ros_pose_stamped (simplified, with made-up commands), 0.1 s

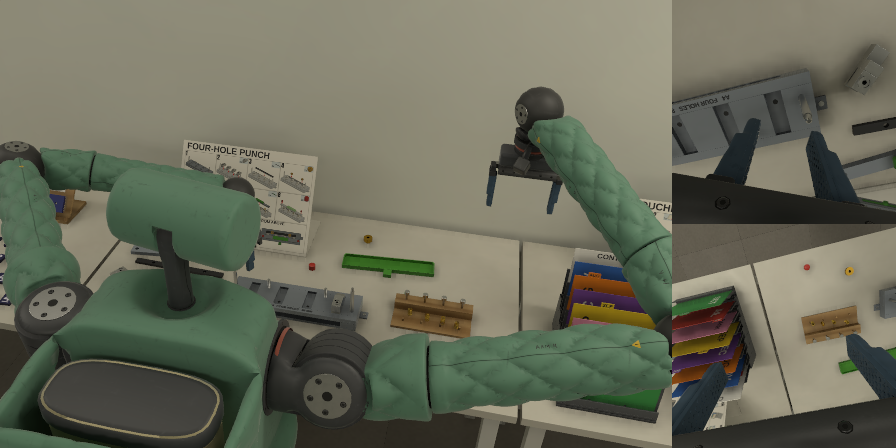R 555 -525 512, 0 0 -100, 0 100 0, 110. L 662 127 151, 0 -1 -100, 46 89 -1, 44. Base. Camera -670 -395 1296, 79 16 -59, 21 -98 2
right_pose: {position: {x: 0.5552, y: -0.5248, z: 0.5121}, orientation: {x: 0.000, y: -1.000, z: -0.001, w: 0.000}}
right_gripper: {position: 0.1100}
left_pose: {position: {x: 0.6618, y: 0.1272, z: 0.1514}, orientation: {x: 0.236, y: 0.972, z: -0.003, w: 0.001}}
left_gripper: {position: 0.0438}
base: {forward: 0.0000, left: 0.0000, turn_left: 0.000}

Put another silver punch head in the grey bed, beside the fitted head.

right_pose: {position: {x: 0.5552, y: -0.5249, z: 0.5122}, orientation: {x: 0.000, y: -1.000, z: -0.001, w: 0.001}}
left_pose: {position: {x: 0.6569, y: 0.1871, z: 0.1402}, orientation: {x: 0.295, y: 0.955, z: -0.003, w: 0.001}}
